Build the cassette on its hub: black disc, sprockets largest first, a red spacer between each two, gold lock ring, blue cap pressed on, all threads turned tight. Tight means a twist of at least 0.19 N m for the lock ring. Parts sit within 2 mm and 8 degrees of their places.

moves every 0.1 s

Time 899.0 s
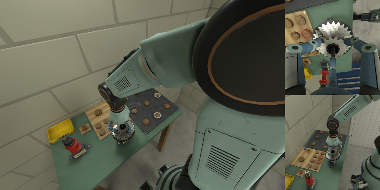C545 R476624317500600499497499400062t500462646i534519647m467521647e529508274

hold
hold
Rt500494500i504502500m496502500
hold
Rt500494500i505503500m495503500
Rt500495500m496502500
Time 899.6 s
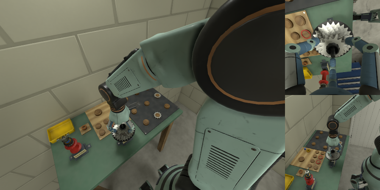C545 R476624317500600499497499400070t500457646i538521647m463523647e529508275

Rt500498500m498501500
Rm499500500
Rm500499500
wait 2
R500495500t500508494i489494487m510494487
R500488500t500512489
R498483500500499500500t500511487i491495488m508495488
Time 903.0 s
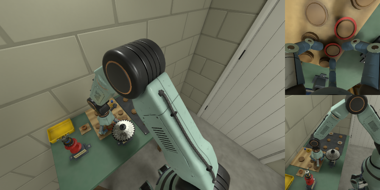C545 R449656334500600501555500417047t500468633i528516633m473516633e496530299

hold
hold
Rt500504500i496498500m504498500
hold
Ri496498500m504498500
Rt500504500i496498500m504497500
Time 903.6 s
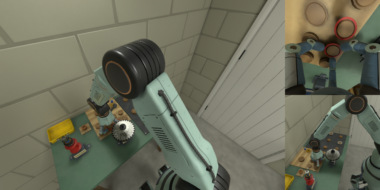C545 R449656334500600501555500417040t500472632i524514633m476514633e496530299

Rt500502500i499500500m501499500
Rt500507497i493496496m507496496
Rt500508496i490494494m509495494
Rt500506497i493496496m507496496
R500499500i492496496m507495496
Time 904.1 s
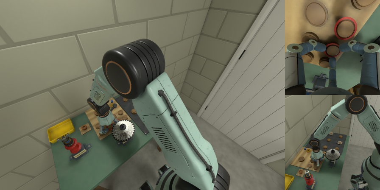C545 R449656334500600501555500417034t500475632i522513632m479513632e496530299

R500493500t500506497i491495495m508495495
R500485500t500507497m509494495
R499475502i490495495
R498466505t500508496i489494494m510493494
R496458508i488494494m511493494
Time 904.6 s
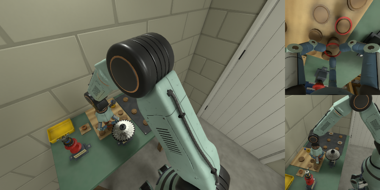C545 R449646335500600501555501417034t500475632i522513632m479513632e500525296

R496454510t500509495i487494493m511492493
R497450511499501500500t500510495m512492493
R501451509499503500500i486493492m513492492
R510454500500507500500t500511494i485492491m514491491
R519457489500511499500
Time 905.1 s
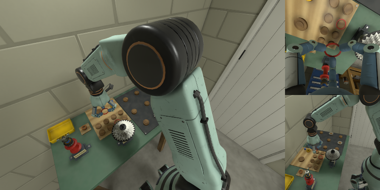C545 R449620338500600500551500414034t500475632i522513632m479513632e510518290

R528467478500514499500t500512493i484492490m515490490
R534478472500514500500
R537488467500514500500
R537497466500513499500t500511494m514490491
R533509470500513499500i485492491
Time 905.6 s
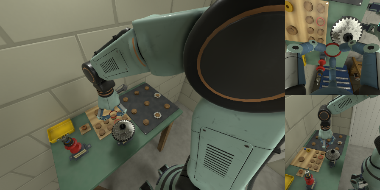C545 R467609323500600501527501404034t500475632i522513632m479513632e528508274

R527520477499512499500
R517526487499510499500i485493491m514491491
R507526496500508500500
R501522500500505500500
R500515500
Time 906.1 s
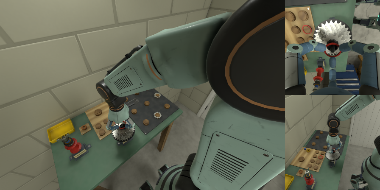C545 R475621317500600501510501400034t500475633i522513632m479513632e530508273

R500507500
hold
hold
R500502500
R500504500500500501500
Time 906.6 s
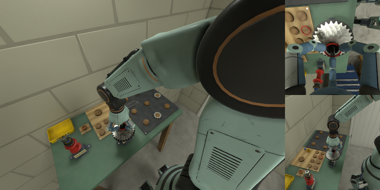C545 R475623317500600501510501400034t500475633i522513632m479513632e529508274

R500504500
R500503500
R500504500
R500504500i485494492m513491492
R499504500
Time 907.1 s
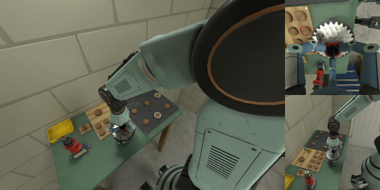C545 R475626317500600501510501400034t500475633i522513632m479513632e528508274

R499503500
hold
hold
hold
R500501500500499500500t500505497i492497496m507495496
Rt500501500i499500500m501500500
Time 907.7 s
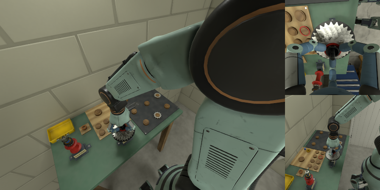C545 R475626317500600501511501401034t500475632i522513632m478513632e528508275

R499500500t500498500i502501500m498501500
R499499500t500495500i504502500m496502500
R500496500500501500500t500492500i506503501m494503500
R500492500t500495500i504502500
R500487500
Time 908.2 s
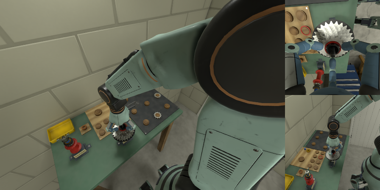C545 R475624317500600501510501400046t500468633i527516633m473516632e529508274

R500485500
R500490499
hold
R500500500
hold
R501499502t500498502i506503507m494503507
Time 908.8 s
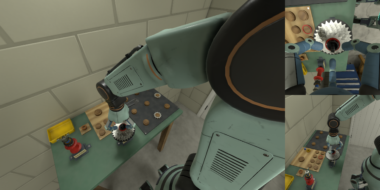C545 R475620317500600501510501400047t500468633i527516632m473516632e531508272

R505491508500501500500t500494510i510506513m490505513
R511484517500503500500t500490512
R519488529500504500500
R526496540500505500500
R528503545501506499500
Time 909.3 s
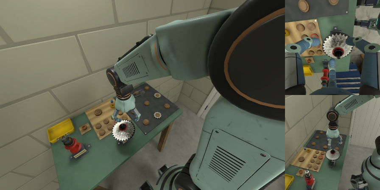C545 R483615329499600500504500400069t500458645i537522645m463521645e532508273

R529507545501506499500
R529510545500506500500t500499500
R529513545500505500500
R529515545501505499500
R529515544501506499500
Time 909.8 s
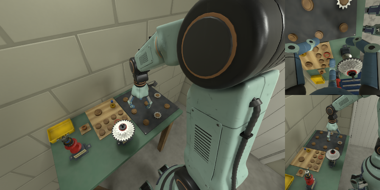C545 R499621353500600500493500400070t500457645i537522645m463521645e528511286

R529516544501506499500
R528518543501506499500
R528519544501506499500
R527520544501506500500
R527521542501505500500
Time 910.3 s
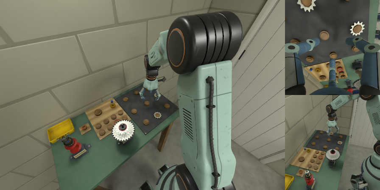C545 R515630377500600500482500402070t500457645i537522645m463521645e528520306

R527521542501505499500
R526523541501506499500
R524524538501506499500
R520523532501505500500
R516522525501504500500
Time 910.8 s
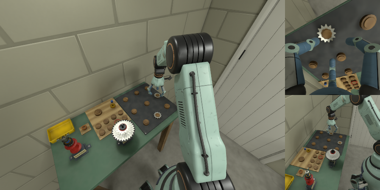C545 R529642398500600500472500404070t500457645i537522645m463521645e532534324

R510520516
R505516509500501499500
R502509504500501500500
hold
hold
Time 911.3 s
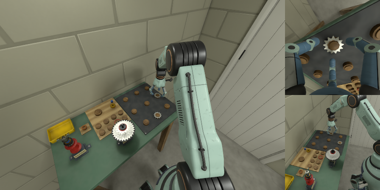C545 R532649403501600500470500405070t500457645i537522645m463521645e533540330

hold
hold
hold
R500504499
R500508499
R499509500
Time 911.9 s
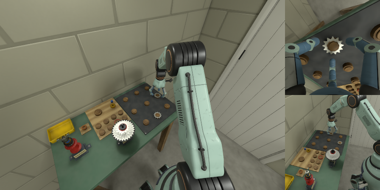C545 R532651402501600500470500405070t500457645i537522645m463521645e533540330

R499509500
R500507500
R500504500
R500502500
hold
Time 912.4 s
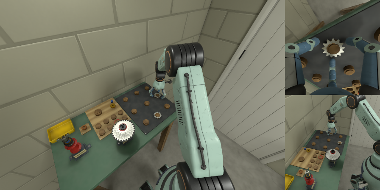C545 R531654402501600500470500405070t500457645i537522645m463521645e533542331

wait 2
Rt500502501i498499501m502499501
hold
Rt500502501
Rt500503501i498499501m502499501
Rt500504501i498498501m503499501
Rt500505500i497498500m503499500
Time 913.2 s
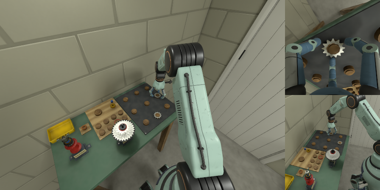C545 R531654402501600500470500405063t500461647i535520647m465520647e533542331

Rt500505500i497498500m504498500
Rt500505500i496498500m504498500
Rm503498500
Ri497498500m502498500
Rt500502499i496498499m504497499
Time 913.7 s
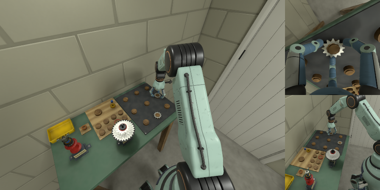C545 R531654402501600500470500405054t500467647i532518647m469518647e533542331

Rt500503499i495498499
Rt500504498m505497499
Rt500505498m505498499
Ri495497499
Rt500505499
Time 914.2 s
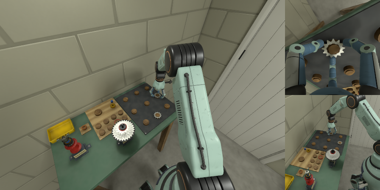C545 R531654402501600500470500405053t500468646i531518647m469518647e533542331

R500499500
R500493499
R499486498
R495479491
R489473483500499500500
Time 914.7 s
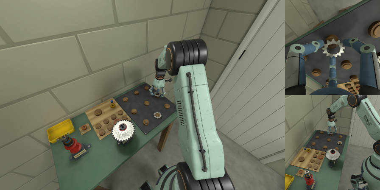C545 R530647399500600500470500405053t500468646i531518647m469518647e533538328

R484468476500499501500
R481468471500499501500
R479468467499499501500
R478469465499499501500
R477470465499498501500
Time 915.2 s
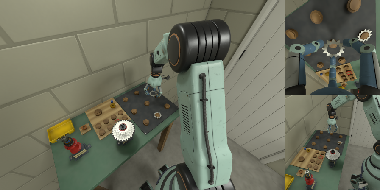C545 R519629383499600501472500404053t500468646i531518647m469518647e530523311

R476471464
R476473464499499501500
R476473463499499501500
R476475462498499501500
R476476462498499502500
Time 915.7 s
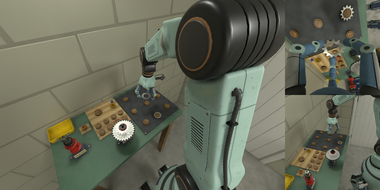C545 R505615362497600500474499403053t500468646i531518647m469518647e529513291

R475478462499498502500
R474479461
R474481460499499501500
R474483459499499501500
R473487459499498501500
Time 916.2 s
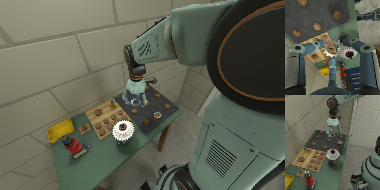C545 R491604340496600500476499403053t500468646i531518647m469518647e533507273

R473492459
R472500458498499502500
R473508459
R479521468499499501500
R484530477499498501500
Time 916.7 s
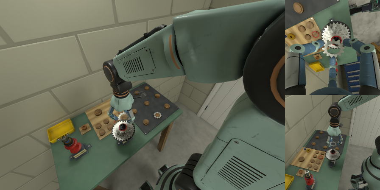C545 R478609320494600499479497402053t500468646i531518647m469518647e537506267

R490532486
R495529493
R499521498500500501500
R500515500
R500508500
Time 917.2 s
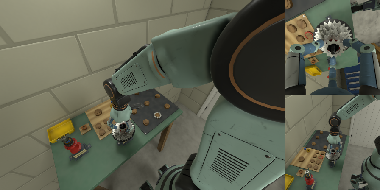C545 R476622317493600498480497402053t500468646i531518647m469518647e532507272

R500502500
hold
hold
R501501501499499501500
R501502502498499501500
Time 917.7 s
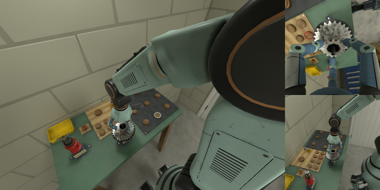C545 R476622317492600497481496402053t500468646i531518647m469518647e532507272

hold
R500501500499500500500
hold
R499500500
R498500500
